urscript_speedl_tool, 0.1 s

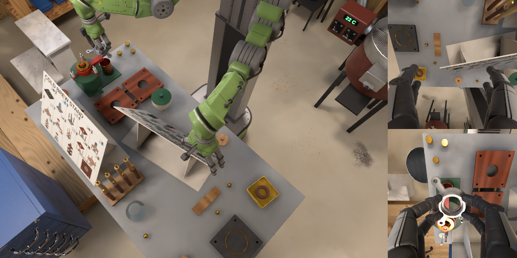R -394 977 867, 1 100 0, 72 0 -69, 35, tips 19 -26 146, 18 26 146, -18 25 146, -18 -26 146. L 50 874 323, 0 100 0, -70 0 72, 126, tips 18 74 147, 18 -74 147, -18 -74 147, -18 74 147. Base. Camera 1188, 2 90 43, 100 -3 0

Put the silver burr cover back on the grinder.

speedl(in_tool([-0.146, -0.053, -0.017, -0.03, -0.02, -0.67]), a=5) # right
rq_move(214) # right
set_thumb([0.000, 0.000, 0.000]) # right
set_index([0.000, 0.000, 0.000]) # right
set_middle([0.000, 0.000, 0.000]) # right
set_ring([0.000, 0.000, 0.000]) # right
speedl(in_tool([0.000, 0.000, 0.000, 0.00, 0.00, 0.00]), a=5) # left
rq_move(0) # left
set_thumb([0.000, 0.000, 0.000]) # left
set_index([0.000, 0.000, 0.000]) # left
set_middle([0.000, 0.000, 0.000]) # left
set_ring([0.000, 0.000, 0.000]) # left
set_base([0.000, 0.000, 0.00])
